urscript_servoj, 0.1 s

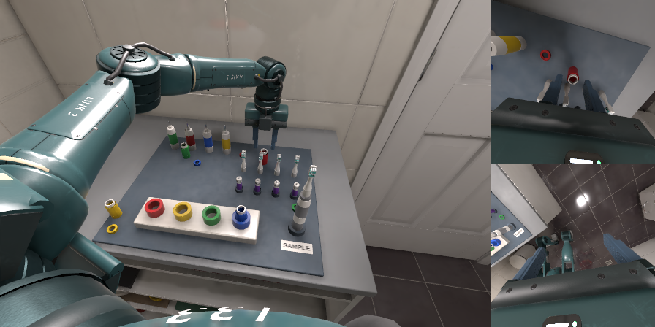R joints -19 137 37 103 -45 89 -145, 395 -271 341, 0 0 -100, 0 -100 0, 110. L joints 95 30 -108 61 -79 79 -131, 596 246 81, 0 0 -100, 35 -94 0, 40. Torso joints 351. Base. Head 29 42. Camera 103 40 485, 65 36 -67, 48 -88 0
servoj([-0.3292, 2.3886, 0.6420, 1.7895, -0.7926, 1.5465, -2.5289]) # right
rq_move(0) # right
servoj([1.6530, 0.5312, -1.8765, 1.0577, -1.3780, 1.3757, -2.2864]) # left
rq_move(163) # left
set_torso([0.351])
set_base([0.000, 0.000, 0.0000])
set_head([0.5001, 0.7359])

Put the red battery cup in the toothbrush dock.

servoj([1.6481, 0.5310, -1.8773, 1.0575, -1.3805, 1.3700, -2.2855]) # left
set_base([0.000, 0.000, 0.0002])
set_head([0.4982, 0.7356])
